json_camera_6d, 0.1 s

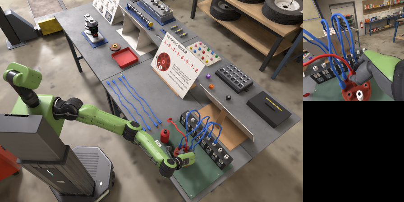R 185 267 1189, 3 -15 99, 100 4 -3, 2, tips 15 35 124, 16 60 125, 7 45 63, -10 43 55. Base. Camera 2113, 0 -58 -81
{"arm": {"position": [0.185, 0.267, 1.189], "rotation": [0.038, -0.988, -0.148, 0.999, 0.042, -0.026], "gripper": 0.002, "thumb": [0.015, 0.035, 0.124], "index": [0.016, 0.060, 0.125], "middle": [0.007, 0.045, 0.063], "ring": [-0.010, 0.043, 0.055]}, "base": [0.000, 0.000, 0.000]}

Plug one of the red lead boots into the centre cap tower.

{"arm": {"position": [0.185, 0.270, 1.192], "rotation": [0.034, -0.989, -0.146, 0.999, 0.037, -0.022], "gripper": 0.000, "thumb": [0.021, 0.074, 0.103], "index": [0.024, 0.021, 0.101], "middle": [0.006, 0.045, 0.063], "ring": [-0.010, 0.043, 0.055]}, "base": [0.000, 0.000, 0.000]}
